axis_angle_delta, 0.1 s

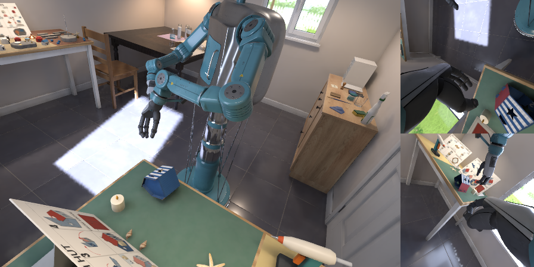R 378 1 123, -2 16 -99, 25 96 15, 0, tips 33 78 94, 29 110 121, 5 40 64. L 412 312 181, 12 65 -75, -55 67 50, 32, tips 15 -24 124, 24 -70 125, 6 -71 125. Base. Camera 427 966 687, -26 -76 -59, -96 22 14

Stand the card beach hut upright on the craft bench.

right position: 0.0 0.0 0.0; thumb: 0.0 0.0 0.0; index: 0.0 0.1 0.0; middle: 0.0 0.0 0.0
left position: -1.1 0.8 -0.4; rotation: 0.68 0.34 -0.65 9.3; gripper: 3.2; thumb: 0.0 0.0 0.0; index: 0.0 0.0 0.0; middle: 0.0 -0.1 -0.1
base: 0.0 0.0 0.0
